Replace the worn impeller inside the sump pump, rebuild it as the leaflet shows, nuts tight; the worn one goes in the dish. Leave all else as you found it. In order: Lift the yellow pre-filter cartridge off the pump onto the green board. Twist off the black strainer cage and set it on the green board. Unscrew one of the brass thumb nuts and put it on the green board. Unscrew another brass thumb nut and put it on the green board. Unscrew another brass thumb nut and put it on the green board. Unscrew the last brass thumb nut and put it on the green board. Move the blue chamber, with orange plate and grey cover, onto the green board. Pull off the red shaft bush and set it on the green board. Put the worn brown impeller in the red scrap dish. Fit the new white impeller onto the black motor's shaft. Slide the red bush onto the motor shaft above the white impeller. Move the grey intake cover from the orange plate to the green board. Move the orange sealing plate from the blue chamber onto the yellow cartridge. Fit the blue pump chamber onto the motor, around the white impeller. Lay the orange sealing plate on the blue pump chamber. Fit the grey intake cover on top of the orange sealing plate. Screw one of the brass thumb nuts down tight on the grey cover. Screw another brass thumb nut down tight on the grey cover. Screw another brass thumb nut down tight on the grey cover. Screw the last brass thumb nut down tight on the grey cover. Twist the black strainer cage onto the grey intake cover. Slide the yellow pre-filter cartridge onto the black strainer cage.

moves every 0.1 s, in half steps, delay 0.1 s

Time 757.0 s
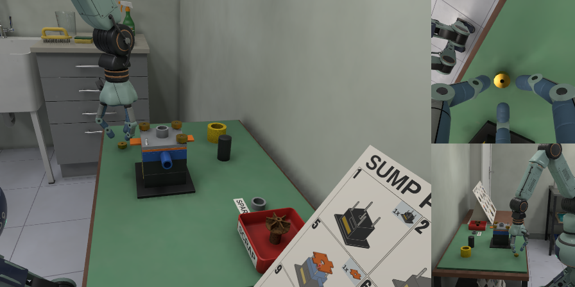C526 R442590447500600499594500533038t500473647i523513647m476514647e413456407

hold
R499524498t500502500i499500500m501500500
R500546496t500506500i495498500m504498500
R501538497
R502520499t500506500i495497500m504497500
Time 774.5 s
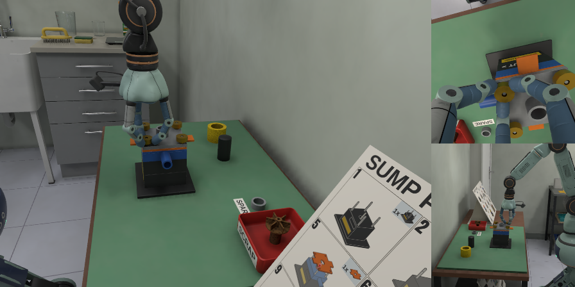C526 R468569398500600500565500576020t500483646i517507645m485508646e406448383

R503500501501614502500
R504500500500614500500
R504500500500614500500
R504500500500614500500
R504500500500616500500
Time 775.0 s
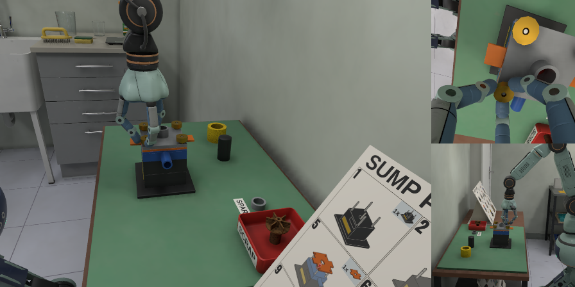C526 R468569398500600500600501491019t500483646i517506645m484508646e407448383

R504500500500616500500t500510496i487499495m509492495
R503500498500614500500
R503500498498612501500
R503500498498614501500t500511495i489497495m511493495
R502500496500614500500
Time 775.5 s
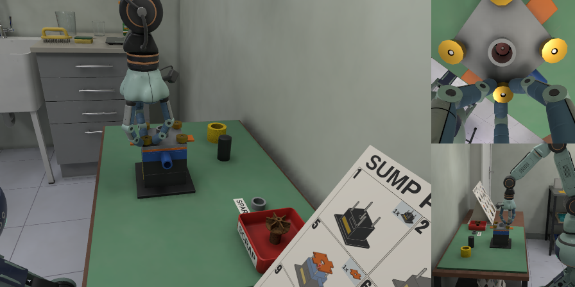C526 R469569399499600500529500404020t500482646i515508645m482506646e407448383

R501500497500614500500
R501500497498614501500i491496496m513494494
R501500497498606501500t500509497i493496497m510496496
R499500498500560500500t500503499i498499499m503498499
R499498498500512500500t500498500i501501500m499500500
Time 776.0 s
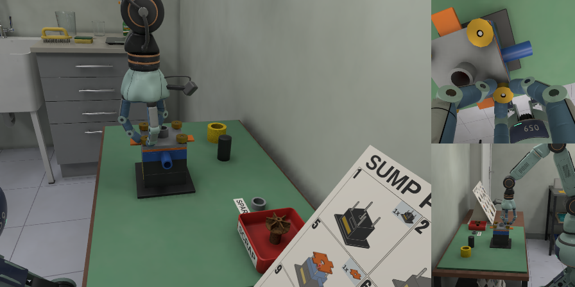C526 R469569399500600500435500424020t500483646i516508645m483507646e407448383

R501498497500478500500t500496500i502502500m497501500
R502498499499454498500m497501500
R500496500499422498500
R500496500500396500500i500500499
R500496500500382500500t500499500i500501500
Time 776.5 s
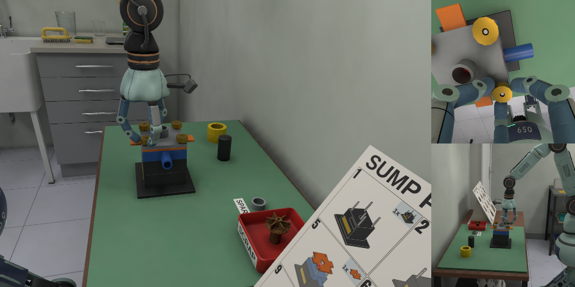C526 R469569398500600500462500407027t500479647i518509645m479508647e406448383

R500498500502382499500i501501501m500502500
R500500500502380499500t500499500m501502500
R500500500500380500500i502501501m501502500
R500500500499382498500m501502500
R500500500499382498500
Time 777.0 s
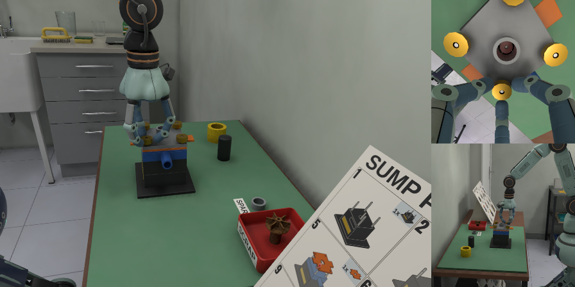C526 R469568398500600500567500426029t500478647i519510646m480510647e406448383

R500500500500382500500
R500500500500380500500
R500500500500380500500
R500500500500380500500
R500500500500382500500
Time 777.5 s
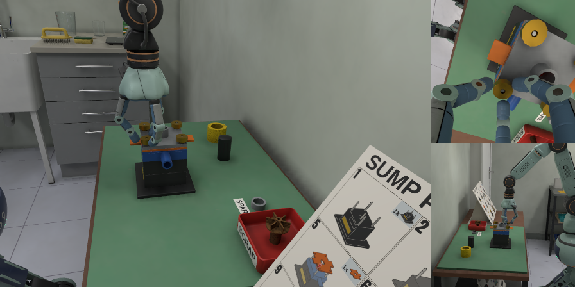C526 R469568398500600500596500527029t500477647i519511646m480511647e406448383

R500500500500382500500
R500500500500380500500
R500500500500382500500
R500500500502382499500
R500500500502382499500
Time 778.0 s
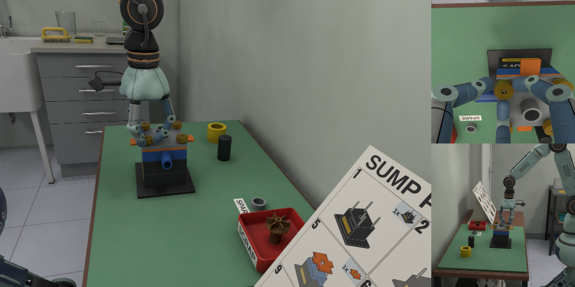C526 R469568398500600500518500598029t500477647i519511646m480511647e406448383

R500502500499382498500
R500504500499382498500t500505500i496498500m505497500
R500504500500382500500
R500504500500388500500t500505500
R500504500500432500500t500505500i500501500m501500500
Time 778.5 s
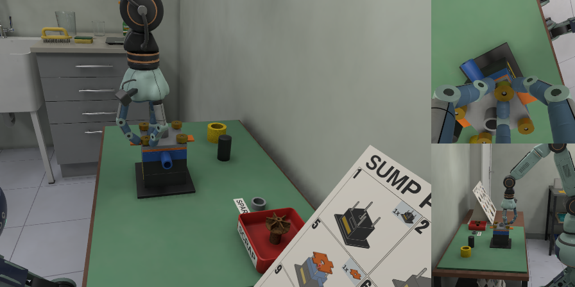C526 R469569398500600500419500559023t500481647i517510646m483510647e407448383

R500502500500476500500t500505500
Rt500503498i495496498m507497497
Rt500506496i489492495m513494494
R498502501500508500500t500510494i485490492m517492491
R500502500500548500500
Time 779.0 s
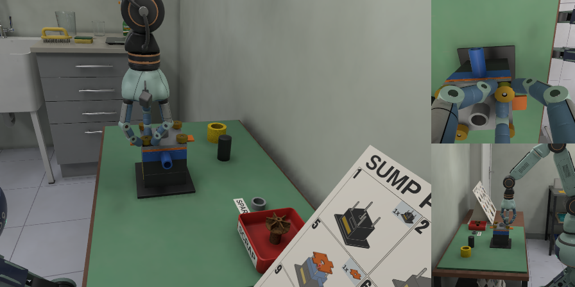C526 R469569398499600500405500533020t500484646i516510646m483508647e407448383

R499500498500590500500t500508496i488493494m513495494
R499500498500610500500t500507497i489495495m511495495
R500500500500612500500t500508496i487495494m512494494
R500500500500614500500t500510495i486494493m513492493
R500502500499614503500t500509496i486495494m511493494
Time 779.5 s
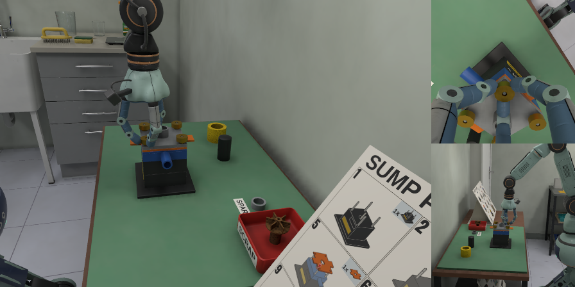C526 R469569398500600500464500593019t500484646i517509646m485508646e407448383

R500500500499616503500i485494493m513493494
R501500502500614500500t500510495m513493493
R501500502500614500500i484494492
R501500502500614500500
R501500502500614500500
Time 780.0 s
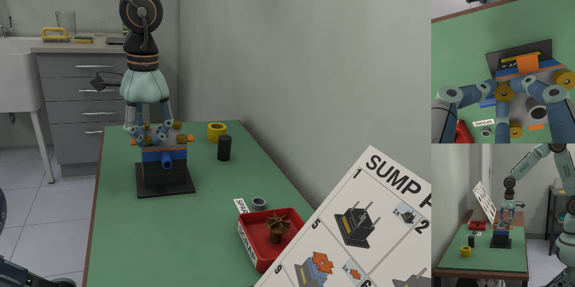C526 R468569398500600500565500576019t500483646i517509646m485508646e407448383

R503500501500612500500
R503500501500614500500
R503500501500614500500
R503500501500614500500i484497493m513494494
R504500502501614502500
